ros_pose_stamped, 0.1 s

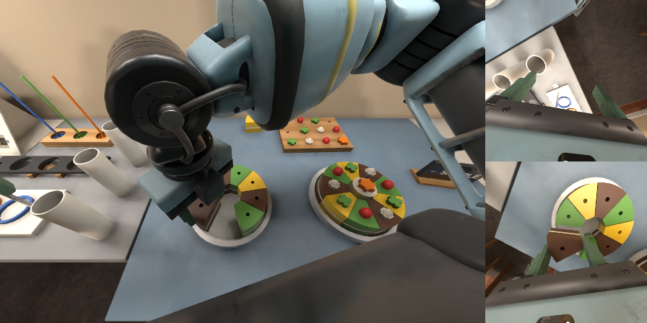R 356 9 110, 0 1 -100, 55 -83 -1, 59. L 380 308 194, -1 0 -100, -58 81 0, 110. Base. Head -16 50. Camera 214 -21 382, 62 -18 -77, -28 -96 0
right_pose: {position: {x: 0.3562, y: 0.0087, z: 0.1101}, orientation: {x: -0.958, y: -0.288, z: -0.001, w: 0.004}}
right_gripper: {position: 0.0589}
left_pose: {position: {x: 0.3796, y: 0.3085, z: 0.1942}, orientation: {x: 0.306, y: -0.952, z: 0.001, w: 0.004}}
left_gripper: {position: 0.1100}
base: {forward: 0.0000, left: 0.0000, turn_left: 0.000}
head: {pan: -0.281, tilt: 0.871}

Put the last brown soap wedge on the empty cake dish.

right_pose: {position: {x: 0.3590, y: 0.0063, z: 0.1000}, orientation: {x: -0.956, y: -0.292, z: -0.001, w: 0.004}}
right_gripper: {position: 0.0529}
left_pose: {position: {x: 0.3796, y: 0.3087, z: 0.1941}, orientation: {x: 0.306, y: -0.952, z: 0.001, w: 0.004}}
